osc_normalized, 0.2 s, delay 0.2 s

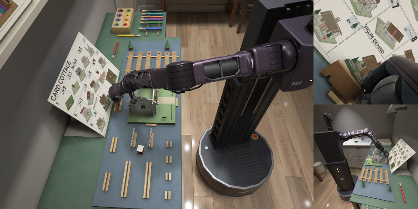R -127 -707 59, -23 -3 -97, -25 -96 9, 0, tips 13 35 104, 20 45 106, 5 45 105, -8 33 51, -18 33 46. Base. Camera 558 -627 877, -60 9 -80, 21 98 -5

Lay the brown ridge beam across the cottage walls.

[0.010, 0.017, 0.163, 0.000, 0.000, 0.000, 1.00, 0.000, 0.000, 0.000, 0.000, 0.000, 0.000, 0.000, 0.000, 0.000, 0.001, 0.005, -0.010, -0.002, 0.007, -0.004, 0.000, 0.000, 0.000]
